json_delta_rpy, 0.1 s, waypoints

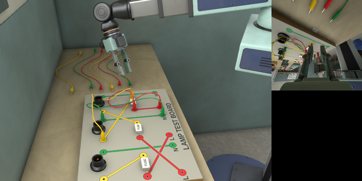R 541 223 83, -41 17 -90, -35 -94 -1, 23. Base. Camera 119 967 528, 38 -76 -53, -90 -44 -2

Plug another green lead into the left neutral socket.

{"arm": {"position": {"x": 32.8, "y": -86.9, "z": -34.9}, "rotation": {"roll": 7.2, "pitch": 19.8, "yaw": -25.5}}, "base": {"forward": -0.2, "left": 0.4, "turn_left": 0.0}}
